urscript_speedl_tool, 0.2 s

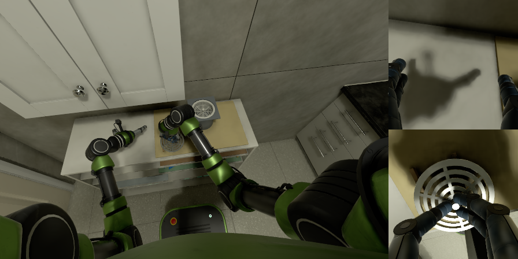R -117 750 386, 0 100 0, 100 0 -7, 2, tips 0 -10 144, 12 8 146, -12 10 147. L -330 725 426, -16 67 72, 98 0 21, 126, tips 0 75 145, 12 -74 147, -12 -74 147. Camera 1605, 0 86 51, 100 0 0

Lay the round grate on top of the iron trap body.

speedl(in_tool([-0.026, 0.101, -0.167, 0.17, 0.10, 0.05]), a=5) # right
rq_move(255) # right
set_thumb([0.000, 0.005, -0.002]) # right
set_index([0.000, -0.006, 0.000]) # right
set_middle([0.000, -0.005, -0.002]) # right
speedl(in_tool([0.000, 0.000, 0.000, 0.00, 0.00, 0.00]), a=5) # left
rq_move(0) # left
set_thumb([0.000, 0.000, 0.000]) # left
set_index([0.000, 0.000, 0.000]) # left
set_middle([0.000, 0.000, 0.000]) # left
